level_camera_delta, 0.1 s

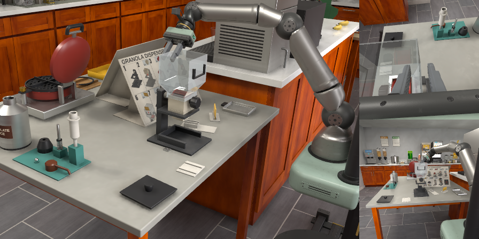R -27 379 1418, -41 65 -64, -84 0 54, 30. Base. Camera 709, 2 41 91, 100 -4 0

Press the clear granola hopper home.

R502479502500500500500 B500500500
